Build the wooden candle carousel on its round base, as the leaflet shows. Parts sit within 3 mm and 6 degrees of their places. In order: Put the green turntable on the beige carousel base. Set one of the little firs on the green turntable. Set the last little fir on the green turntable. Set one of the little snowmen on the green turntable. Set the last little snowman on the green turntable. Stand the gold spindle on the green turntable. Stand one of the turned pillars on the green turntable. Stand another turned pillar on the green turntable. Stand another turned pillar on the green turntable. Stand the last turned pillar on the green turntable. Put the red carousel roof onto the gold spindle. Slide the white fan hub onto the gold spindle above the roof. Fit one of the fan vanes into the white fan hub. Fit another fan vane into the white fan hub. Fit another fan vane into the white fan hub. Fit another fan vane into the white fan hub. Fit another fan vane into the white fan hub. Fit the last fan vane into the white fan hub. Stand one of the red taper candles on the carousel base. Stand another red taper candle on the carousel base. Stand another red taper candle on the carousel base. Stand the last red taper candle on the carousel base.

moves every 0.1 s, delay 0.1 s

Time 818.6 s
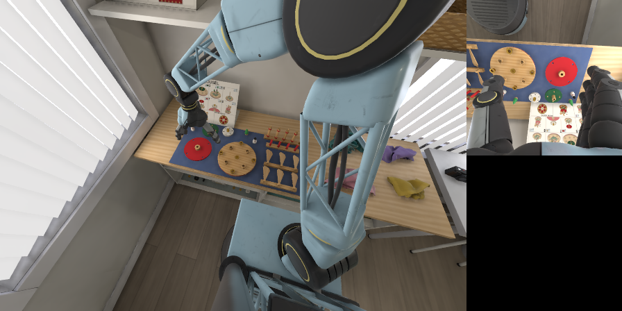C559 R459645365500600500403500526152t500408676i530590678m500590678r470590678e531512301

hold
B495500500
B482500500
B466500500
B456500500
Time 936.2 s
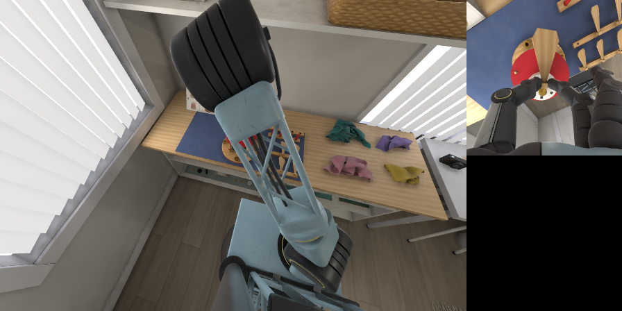C559 R518659404507600496571492430007t500485676i530595676m500515677r470595676e497530310

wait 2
R499501500
R499503500
R500504500
R501505500
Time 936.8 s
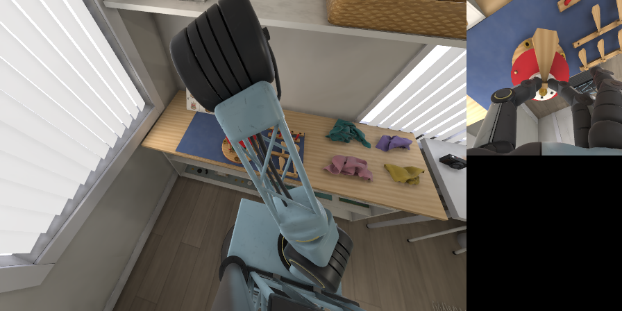C559 R517660404507600496571492430007t500485676i530595676m500515677r470595676e497531310

R500505500
R500505500
R500505500
R501505500
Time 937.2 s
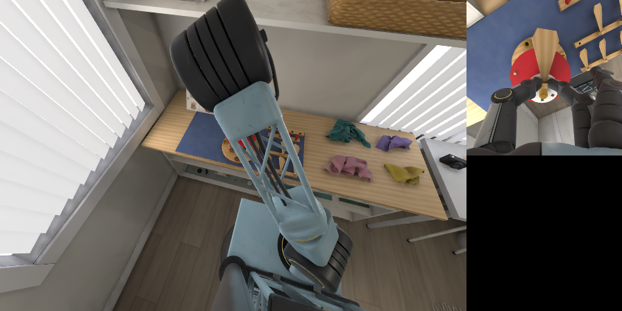C559 R517663404507600496571492430007t500485676i530595676m500515677r470595676e497532311

R501504500
R500502500
R500501500
hold
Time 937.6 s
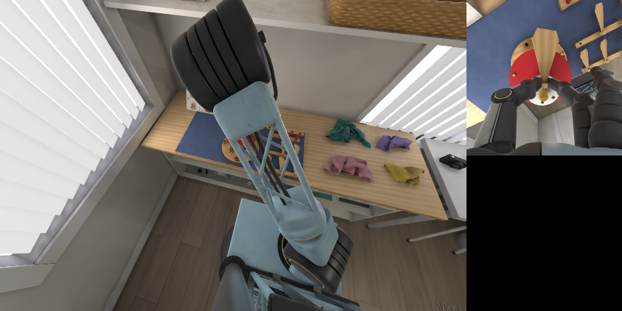C559 R517664404507600496571492430007t500485676i530595676m500515677r470595676e496532312

hold
R500499500t500506497m500490496
Rt500502499m500497499
Rt500499500m500501500
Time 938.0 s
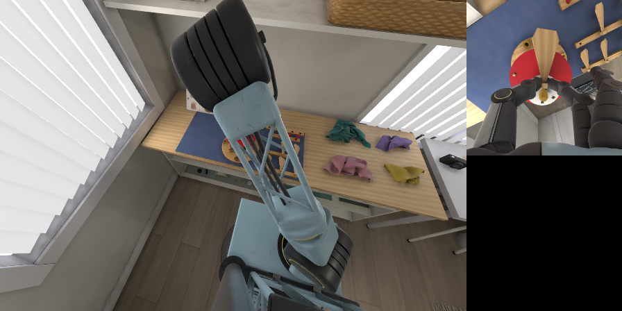C559 R517664404507600496571492430008t500484676i530595676m500515677r470595676e496532312

hold
Rt500499500
R500499499t500499500m500501500
R500496499t500497500m500503500
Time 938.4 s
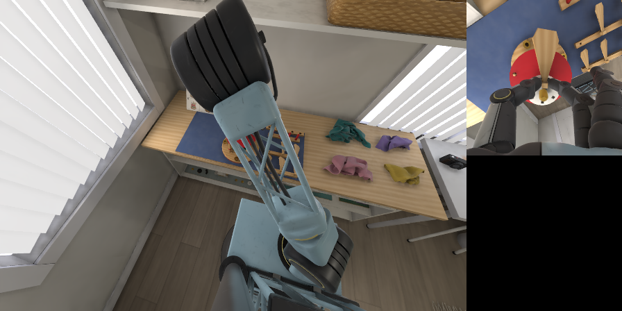C559 R517664404507600496571492430011t500483676i530595676m500517678r470595676e496532311

R501491500t500493500i500510495m500506500r500510495
R502484499i500517491m500504500r500517491
R505480495500499500500t500496500i500517490r500517490
R514484484500496500500i500516489r500516489
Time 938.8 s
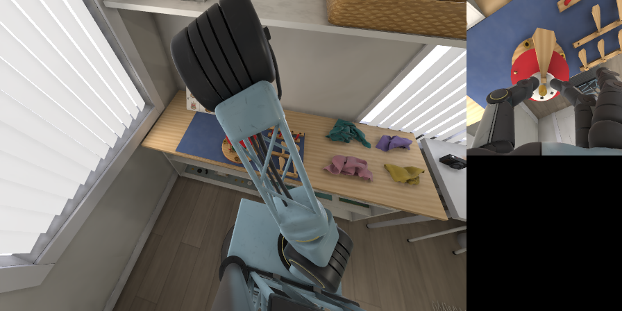C559 R518658403507600496571492430021t500477676i530610669m500522678r470609669e498529308

R523493473500492501500i500514490r500514490
R530507463499489501500i500510492r500510492
R534518457499487500500i500506495r500506495
R533529456499486500500e516488491
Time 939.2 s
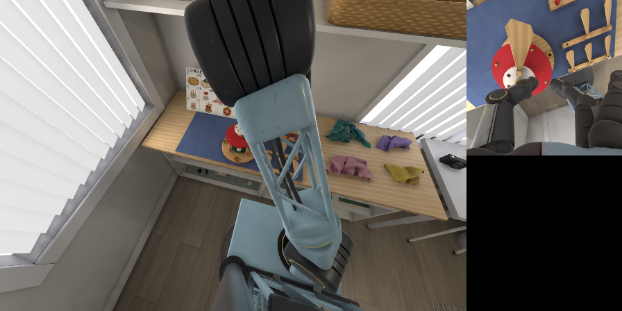C559 R530660389507600497581492442022t500477676i530623658m500522678r470623658e507520302

R531534457499486500500e514493498
R529538459499486499500
R527540460499486499500
R525542463500488500500
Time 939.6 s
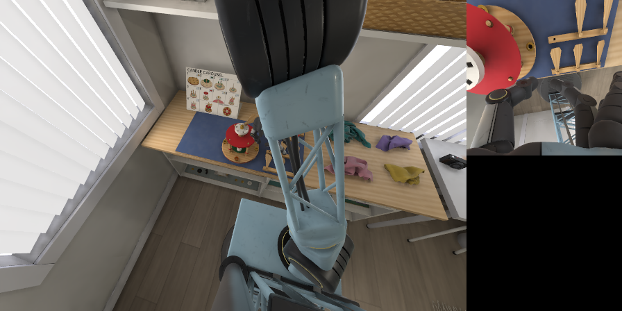C559 R543676371508600497592492461022t500477676i530625657m500522678r470625657e514518303

R523545468500490500500
R518549475499492500500e508517535
R512551483499494500500e499526541
R506546490500497500500e499527539
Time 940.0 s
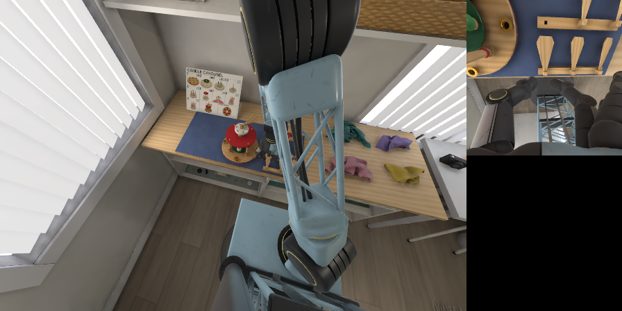C559 R551697360508600498596492473022t500477676i530625657m500522678r470625657e518525318

R503537495
R501525498
R500515500
R499507500
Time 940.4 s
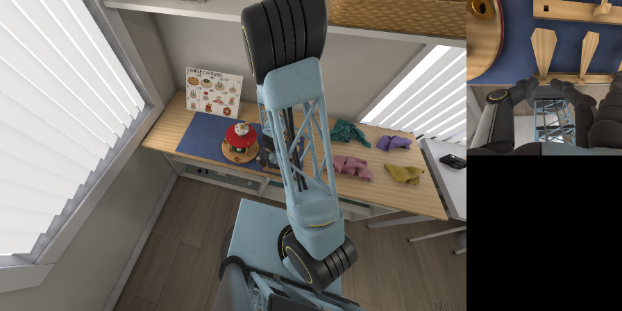C559 R551710359508600498596492474022t500477676i530625657m500522678r470625657e520532329

hold
hold
R500499500
hold
Rt500503500m500498500
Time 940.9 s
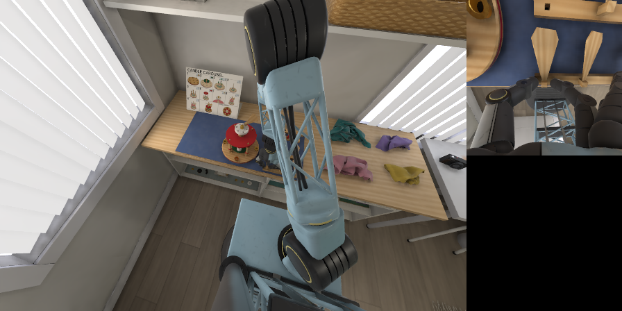C559 R551710359508600498596492474022t500477676i530625657m500522678r470625657e521533329

R501501500t500505500m500496500
hold
Rt500505500m500496500
Rt500505500m500496500
R500500500t500499500m500496500
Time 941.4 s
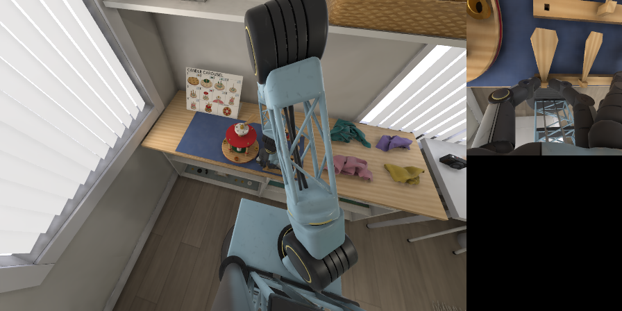C559 R552710359508600498596492474013t500481676i530625657m500517678r470625657e521533330

Rt500499500m500496501
Rt500501499m500501500
Rt500505498i500498501m500496498r500498501
Rt500509497i500494505m500491496r500494505
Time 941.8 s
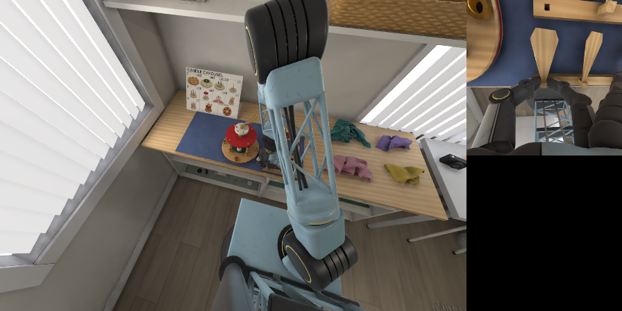C559 R552710359508600498596492474011t500481676i530625657m500515678r470624657e521533330

R500497500i500493506m500490496r500493506
R501489500t500509497i500492506m500490496r500492506
R500478500500498500500t500508497i500492506m500489495r500492506
R498465501500493500500t500509497i500492506m500488495r500492506
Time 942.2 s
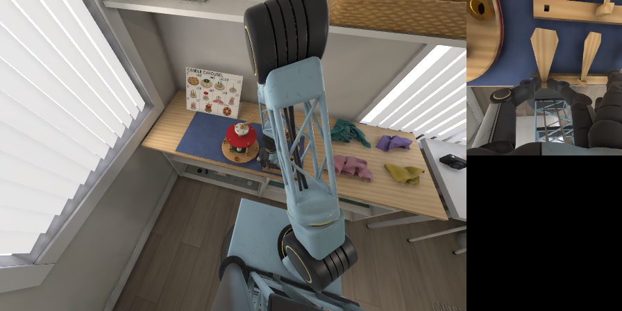C559 R552707359508600498596492474007t500483675i530616664m500514677r470616664e520530325

R495455502500486499500i500492505m500487495r500492505
R492450504500475499500i500492505r500492505
R488450506501465500500i500492505r500492505
R486454508501459500500i500492505r500492505
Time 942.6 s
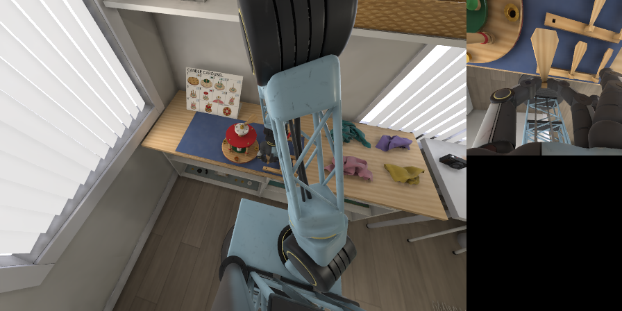C559 R549688360508600501600492502007t500484675i530606670m500514677r470606670e521516305

R484460509501456500500i500492504m500486494r500492504
R481465512501455500500
R480468515500456500500
R478470516500456501500i500497501r500497501
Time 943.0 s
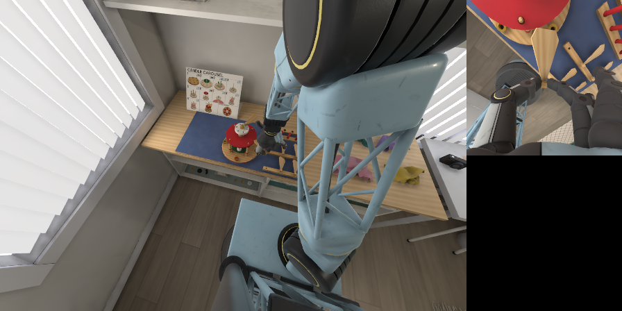C559 R541671365505600508578491562007t500484676i530597675m500514677r470597675e531508291

R475473519500457501500
R473477522501457501500
R470481525500457502500
R468484526500457502500e503503511
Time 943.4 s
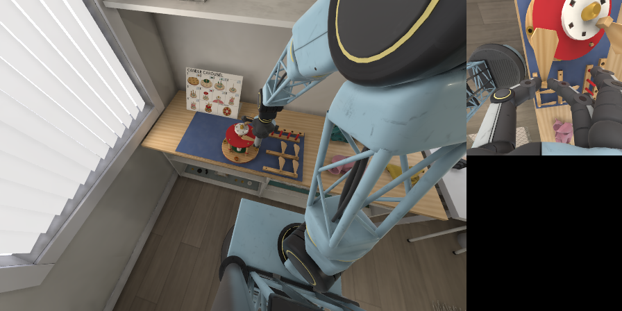C559 R530660373499600510523491597007t500484676i530595676m500514677r470595676e537506290

R467488528500457502500e499506516
R466491529500457502500e498509522
R468495529499459502500
R472500526499464502500
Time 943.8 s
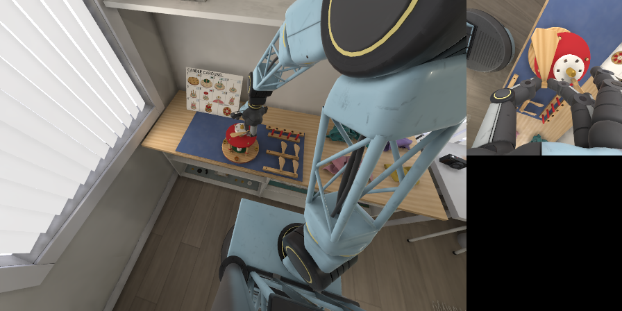C559 R516654385492599506460491591007t500484676i530595676m500514677r470595676e536509298

R477505520500472502500
R486510512500483501500
R494511506500492501500
R498508502
